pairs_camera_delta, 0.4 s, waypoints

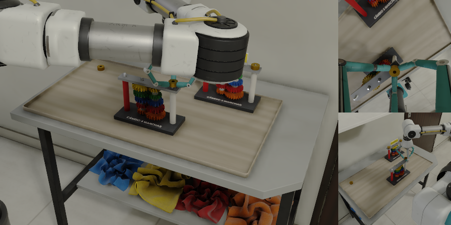R 11 -60 1192, 0 84 55, -8 55 -83, 22, tips 0 -18 166, 16 8 167, -15 8 167. Base. Camera 739, 0 -83 -55

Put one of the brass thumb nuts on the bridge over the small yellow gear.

position x=+0 y=+4 z=+3 grip=-15 thumb thumb_x=+0 thumb_y=+6 thumb_z=-3 index index_x=-6 index_y=-4 index_z=-4 middle middle_x=+6 middle_y=-4 middle_z=-3 | base forward=+0 left=+0 turn_left=+0.0
